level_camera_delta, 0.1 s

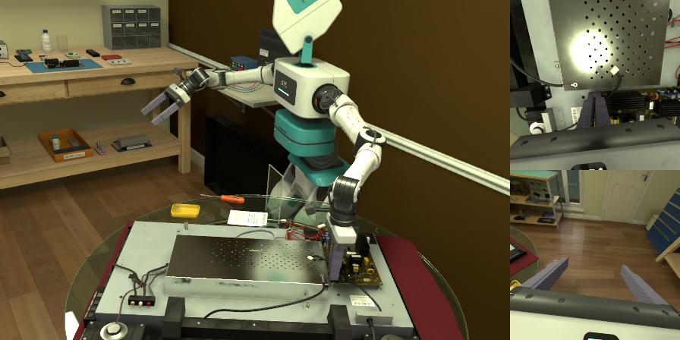R -379 622 1803, -72 57 -39, -47 0 88, 128. L 264 783 1057, 0 100 0, -8 0 100, 5. Base. Camera 888, 3 42 91, 100 -6 0

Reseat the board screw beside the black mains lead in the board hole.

L500504500500500500495 B500500500
